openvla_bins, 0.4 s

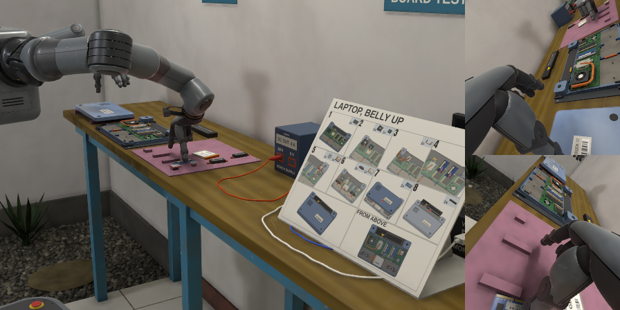R -158 -13 1759, -6 94 35, -36 -34 87, 71, tips 17 -13 122, 29 105 124, 6 44 75, -13 40 67. L -468 -260 2254, 24 96 16, -87 14 48, 96, tips 17 13 122, 29 -106 123, 6 -107 125, -18 -107 121. Base. Camera 490, 0 -96 -27

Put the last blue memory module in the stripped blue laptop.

139 127 131 129 128 128 189 128 128 128 128 128 128 128 128 128 128 128 128 128 128 128 128 128 128 255 128 128 128 128 128 128 128 128 128 128 128 128 128 128 128
